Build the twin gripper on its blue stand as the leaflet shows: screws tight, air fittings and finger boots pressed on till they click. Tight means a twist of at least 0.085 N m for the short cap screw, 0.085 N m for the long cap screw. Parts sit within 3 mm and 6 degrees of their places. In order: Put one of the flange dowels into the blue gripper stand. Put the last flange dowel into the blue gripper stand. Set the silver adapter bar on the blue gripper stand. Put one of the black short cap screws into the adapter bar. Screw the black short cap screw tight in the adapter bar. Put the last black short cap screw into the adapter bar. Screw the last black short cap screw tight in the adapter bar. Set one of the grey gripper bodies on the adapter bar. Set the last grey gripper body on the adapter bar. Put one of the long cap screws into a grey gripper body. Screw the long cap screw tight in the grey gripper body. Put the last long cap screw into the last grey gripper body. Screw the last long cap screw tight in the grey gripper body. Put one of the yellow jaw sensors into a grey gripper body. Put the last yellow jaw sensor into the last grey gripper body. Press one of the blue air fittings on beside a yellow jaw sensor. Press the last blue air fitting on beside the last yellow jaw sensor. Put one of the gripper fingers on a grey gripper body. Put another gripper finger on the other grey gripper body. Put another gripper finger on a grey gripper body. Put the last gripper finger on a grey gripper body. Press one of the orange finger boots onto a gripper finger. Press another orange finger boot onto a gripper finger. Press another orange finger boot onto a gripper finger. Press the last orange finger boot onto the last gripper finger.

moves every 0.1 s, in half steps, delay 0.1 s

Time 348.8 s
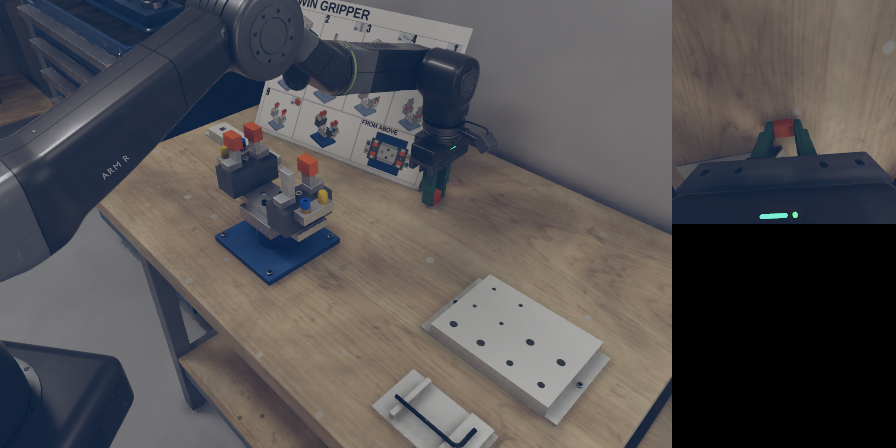C539 R540647442500600500431500428026e470551393

hold
R496490499
R496476499
R498462498
R498454498
R498454498
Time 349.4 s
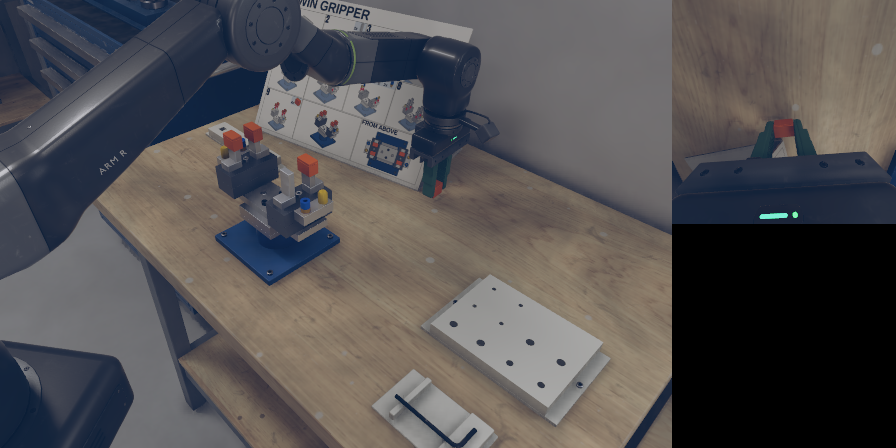C539 R540641442500600500431500428026e470548393

R498462498
R498476498
hold
hold
hold
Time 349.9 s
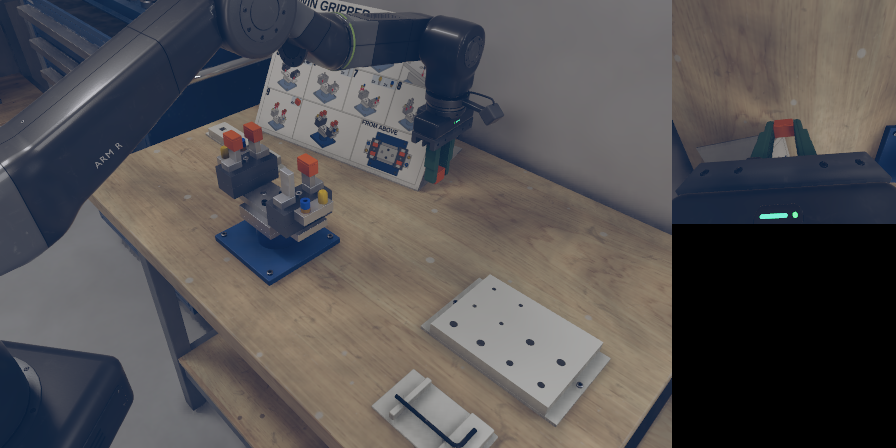C539 R540634442500600500431500428026e469544392

R487480492500494500500
R476462484500486500500
R458446472500476500500
R441440459500464500500
R432434452500454500500
